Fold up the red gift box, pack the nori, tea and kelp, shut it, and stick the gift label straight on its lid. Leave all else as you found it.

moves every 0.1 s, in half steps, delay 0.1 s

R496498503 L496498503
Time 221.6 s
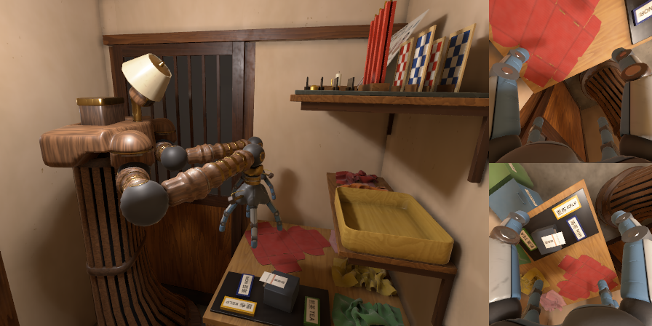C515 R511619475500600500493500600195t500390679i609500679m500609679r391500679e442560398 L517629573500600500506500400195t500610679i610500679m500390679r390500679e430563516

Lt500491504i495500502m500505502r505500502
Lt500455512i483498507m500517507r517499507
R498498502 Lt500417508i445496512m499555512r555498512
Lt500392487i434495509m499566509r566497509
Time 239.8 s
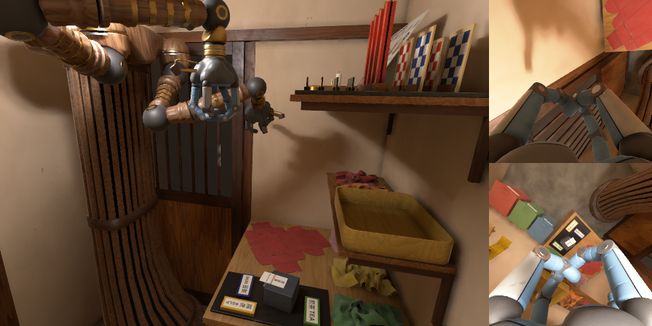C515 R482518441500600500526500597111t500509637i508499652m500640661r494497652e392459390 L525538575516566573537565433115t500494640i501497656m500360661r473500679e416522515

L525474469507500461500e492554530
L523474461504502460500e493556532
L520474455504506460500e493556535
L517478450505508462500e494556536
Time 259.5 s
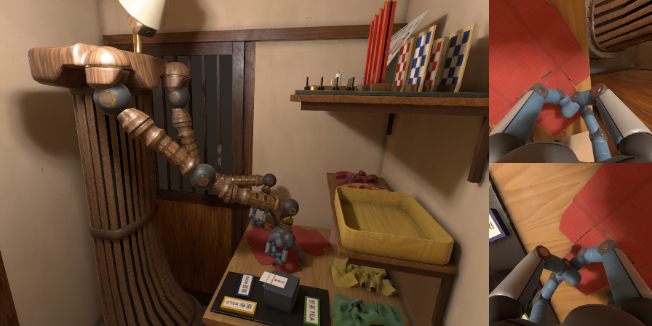C515 R544690520482598496596518523110t500510633i508500648m500640661r492498649e460581512 L524687605475596489412473462114t500494639i499496655m500360661r473500679e437613615

R493512500m500501499 L497512499m500501500
Rm500502499 Lm500502501
Rm500503498
Rm500504498 Lm501501501
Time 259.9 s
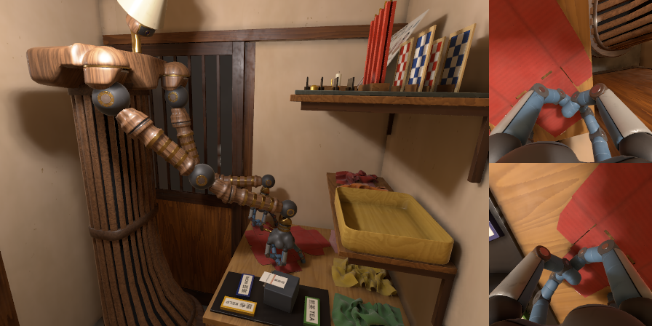C515 R544692520485599496596515523110t500510633i508500648m500639661r492498649e459582511 L525689605478597490411476461113t500494639i499496655m500360661r473500679e436613615

L495506499m501499500
R485500502m500501500 L490502492m502498499
R476496507m500496503 L485500486m502497498
R467494511499502505500m501497502 L482498481
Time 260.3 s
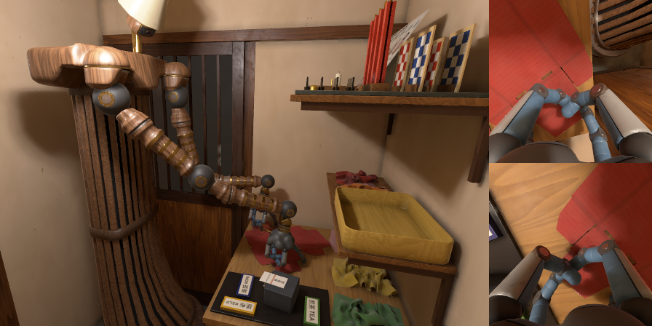C515 R544693521486599496596515523116t500509632i508500648m499645657r492498648e458583511 L524689604479597491411477461114t500493639i499496655m500359660r473500679e435613615

R458492511499504505500m502497502 L479496480m502502501
R445496509499508505500m502496502 L478496487498502504500m501504502
R439498506500512504500m502496502 L481498495498504504500m500504502
R436500506501514502500m500496502 L482500497m498504502
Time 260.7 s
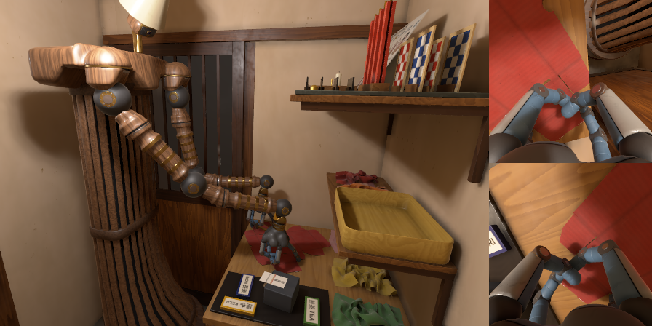C515 R536691523484599496597516519113t500510633i508500648m501642659r492498648e448592512 L521688601478597490411476461113t500493639i499496655m502359660r473500679e432614615

R437502507499514503500m499497502 L484500496499502503500m497502501
R438502509500514504500m497499501 L484502496499502503500m496500500
R440502508500514504500m497501500 L485502498m497497498
R440502508499514503500m497501499 L485500498499502503500m498496498
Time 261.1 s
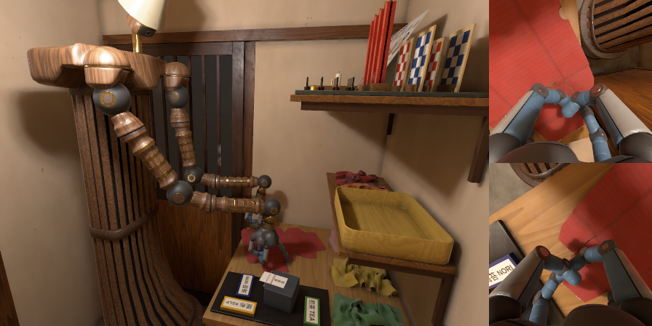C515 R525691525484599498598516510109t500510632i508500648m501639661r492498648e433601511 L519688601478597490410476463112t500494639i499496655m500362662r473500679e430614615

R439500511499514503500m498500500 L482500497m500496498
R439500511500516504500m501499501 L481500495m502498499
R441500510500516504500m503499501 L483500494499502503500m503502501
R442500511501514502500m505498501 L485500495m504503502
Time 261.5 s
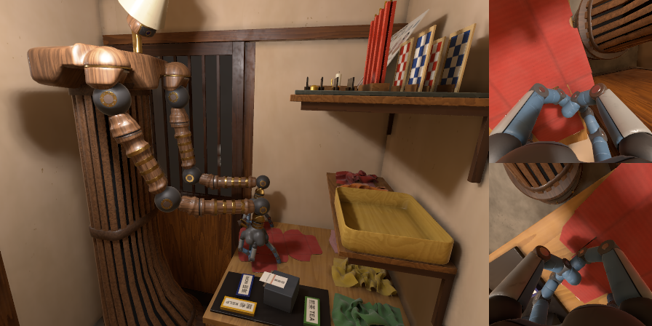C515 R511691527484599500599516498112t500510633i508500648m498641660r492498648e421607510 L515689600477597491410475464119t500494639i499496655m499355658r473500679e427614615

R442502511501514502500m506496502 L485498495m505504503
R442502511500514504500m506496502 L483500491m504504502
R441500514500512504500m504497502 L483500491499502503500
R442502516502512503500m500498501 L482500492499504503500m500504502
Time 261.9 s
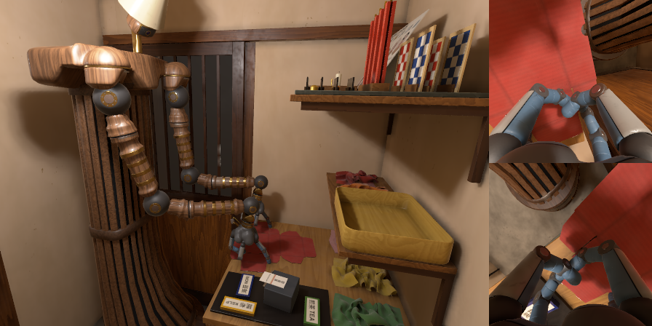C515 R500691530484599502598516487110t500510632i508500647m502639661r492498648e409611508 L513688599477597491410475464117t500494639i499496655m502357659r473500679e425615615

R444502515502512503500m498500500 L480500491m498504502
R444502515500512504500m495501499 L480500491m496503502
R444502515500510504500m493502498 L479502492m495502501
R452502510502506503500m493503498 L476502491499496503500m495499500
